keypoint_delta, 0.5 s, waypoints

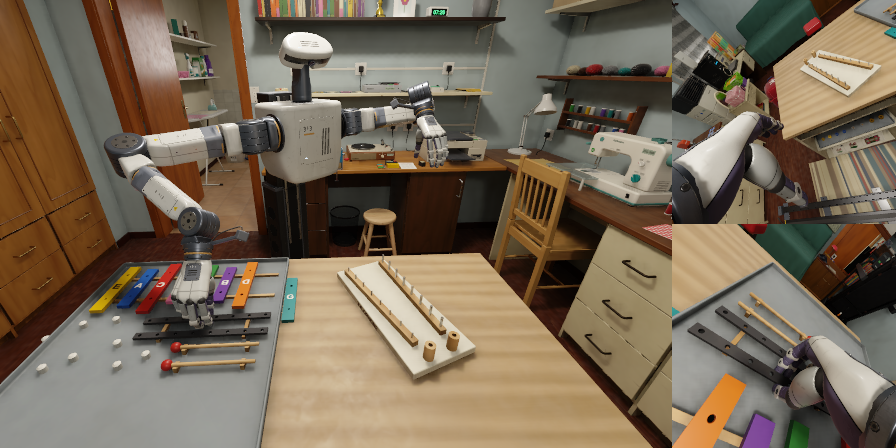R -304 512 532, 0 100 -1, 5 -1 -100, 14, tips 15 31 125, 24 59 126, 6 60 125, -10 40 66, -22 39 59. L 298 265 1008, 0 100 0, -25 0 97, 96, tips 15 12 123, 21 -106 124, 4 -106 125, -13 -107 122, -28 -104 102. Base. Camera 533, 0 45 89, 100 1 0

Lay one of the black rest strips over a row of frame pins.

R507457500499499488498500515t502514496i499493498m500495497r500500497l501500497 L500500500 B500500500
